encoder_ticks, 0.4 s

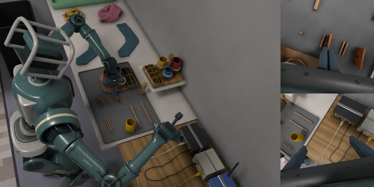R joints 63 61 -27 91 -92 101 -20, 506 -365 279, 35 36 -86, 70 -71 -1, 110. L joints 96 42 -116 111 -88 49 -16, 424 102 41, 5 -34 -94, -99 -16 0, 3. Torso joints 337. Base. Camera 28 -872 1369, 32 54 -78, 92 -38 11
2766,2737,1746,3088,1004,3198,1817,110,3141,2528,732,3310,1048,2602,1868,3,337,0,0,2048

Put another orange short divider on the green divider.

2765,2737,1746,3088,1004,3198,1817,110,3199,2549,759,3330,1082,2648,1933,3,337,0,0,2048
